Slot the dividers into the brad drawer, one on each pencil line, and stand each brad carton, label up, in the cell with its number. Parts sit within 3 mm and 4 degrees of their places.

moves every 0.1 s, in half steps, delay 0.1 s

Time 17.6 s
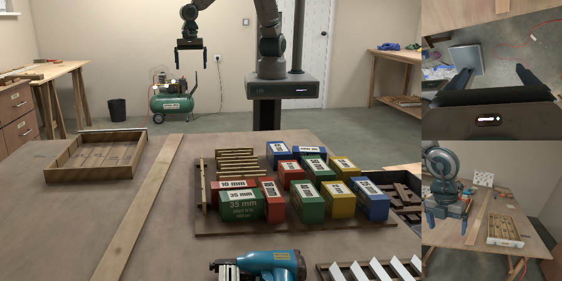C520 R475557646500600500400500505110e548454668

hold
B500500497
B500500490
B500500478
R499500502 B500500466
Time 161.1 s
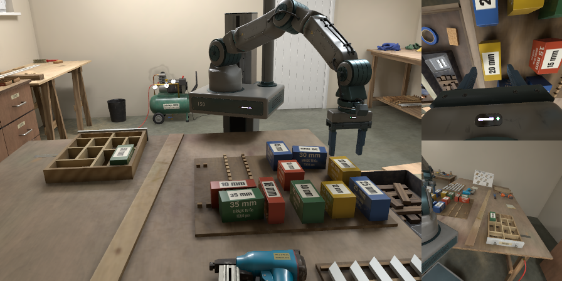C520 R593600488500600500400500495069e566505564

R500530500
R500542500
R500542500
R500532500
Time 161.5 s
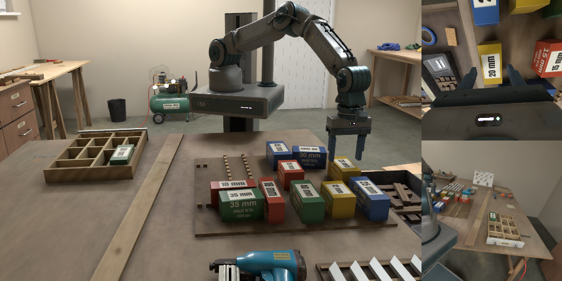C520 R593605487500600500400500495069e567508562

R500520500
hold
hold
R500500500500500500460
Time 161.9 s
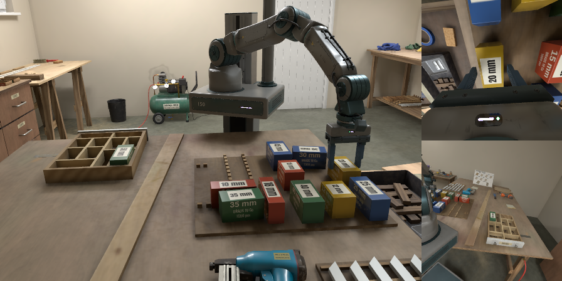C520 R594610488500600500400500495069e567511562

R500500500500500500460
R498500499500500500460
R498500499500500500490
R498498499500500500490
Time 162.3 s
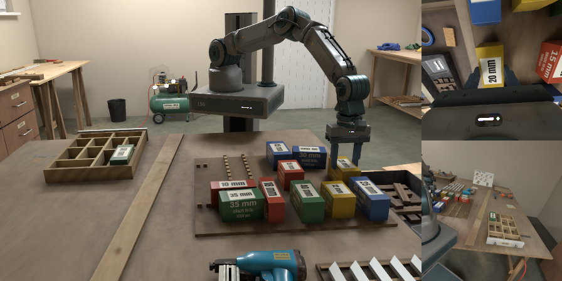C520 R594610487500600500400500495051e567511562

R500486500500500500490
R500466500
R499434502
R494410504500502500500
R467412518500508500500
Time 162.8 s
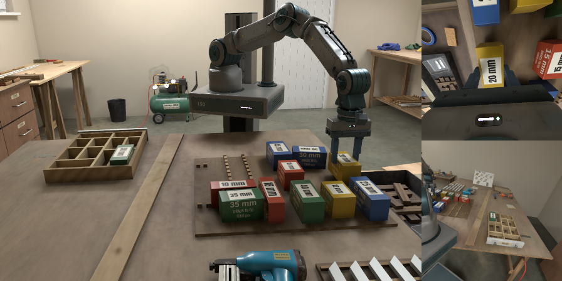C520 R593603487500600500400500495051e566507563

R437432534500514500500
R413458547502520501500e477416538
R404476552502524501500
R402490553502526501500
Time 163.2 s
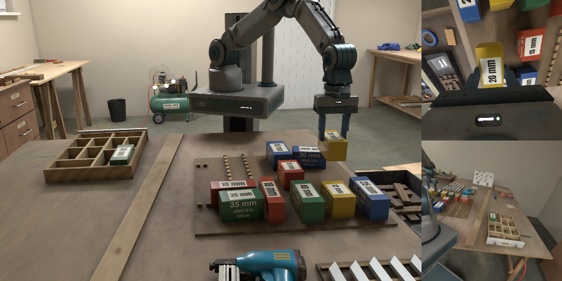C520 R582589493500600500400500504051e562490569

R397496553500526500500
R397498553500524500500
R399498554500524500500
R401498554502524501500e467460522
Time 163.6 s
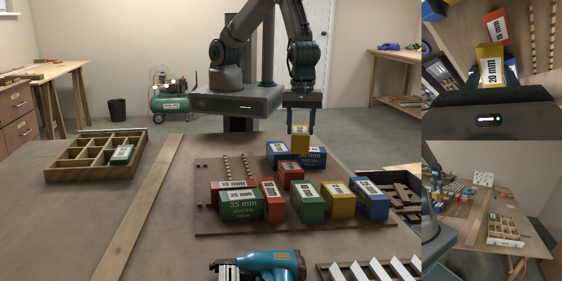C520 R561588504500600499403501522051e554477575

R399498554502524501500
R401498554502524501500
R399498554500526500500
R399498554500526500500
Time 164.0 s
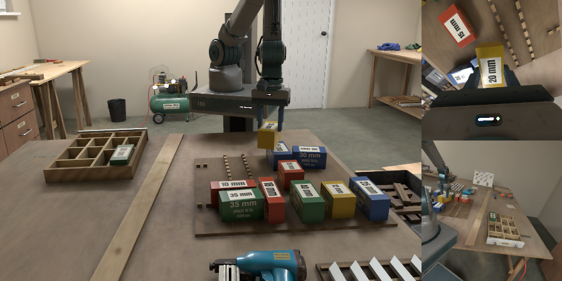C520 R540588516500600500408500539051e546469579

R400498552500524500500
R402498553501524503500
R400498552501524503500e462482510
R401498554500526500500e460484510
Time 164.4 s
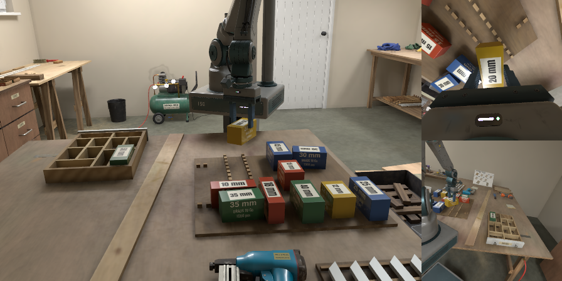C520 R519588527500600500417500555051e537463582

R399498554500526500500
R399498554500524500500
R400498552500524500500
R402498553500524500500
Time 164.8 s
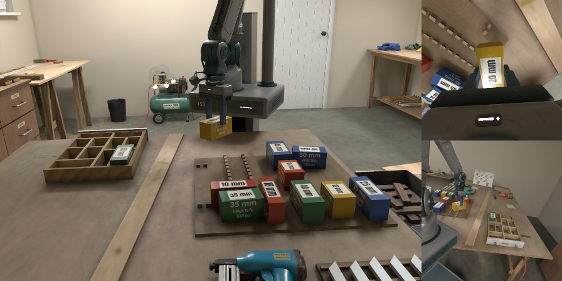C520 R498588538500600499428500570051e527460584

R399498554502524501500
R399498554502524501500
R399498554500526500500
R400498552500526500500e450502494
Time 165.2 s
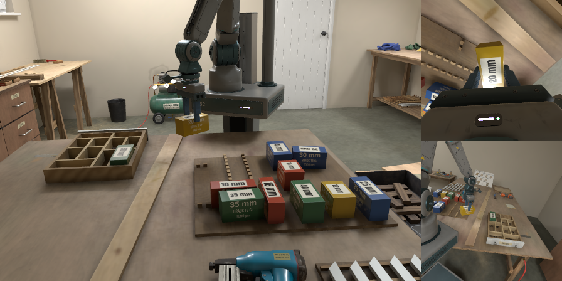C520 R477588549500600500442500581051e516458584

R400500552500524500500e451506492
R400500552500524500500
R401500554500524500500
R401498554499526502500
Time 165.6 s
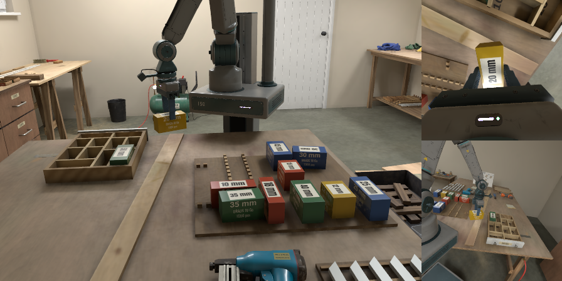C520 R456588560500600500457500590051e504460583

R400498552499526502500
R400498552502524501500
R399500554500524500500
R402504553500524500500e436530489
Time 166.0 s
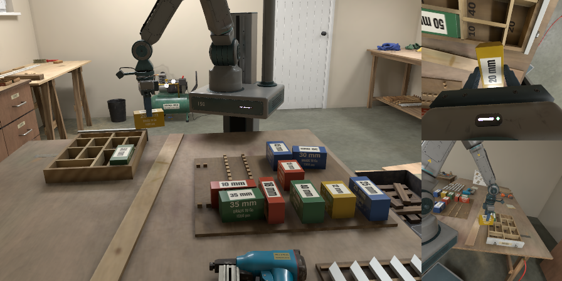C520 R435588571500600500474500597051e491463582

R404508552500524500500
R418518543502520501500
R437526534499516502500
R465526518499510502500
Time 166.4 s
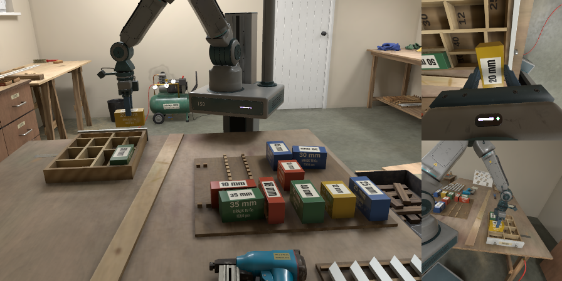C520 R415590582501600500491500600051e477469580

R486518507
R497508501
hold
hold
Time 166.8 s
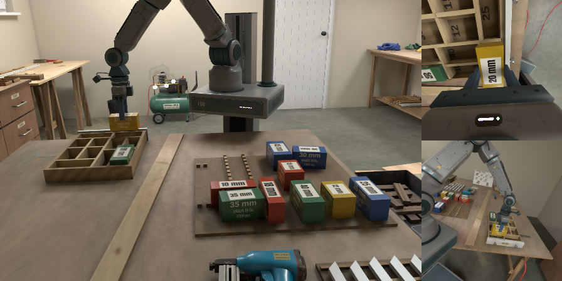C520 R410595584500600500495500600051e472473580

hold
hold
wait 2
R508502502
R513508502
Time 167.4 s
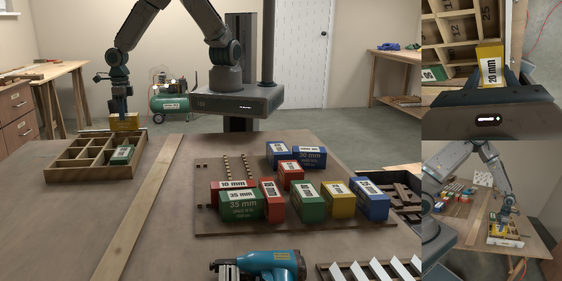C520 R410595584500600500495500600051e472473580

R511516501
R502520501
R499526502
R500532500
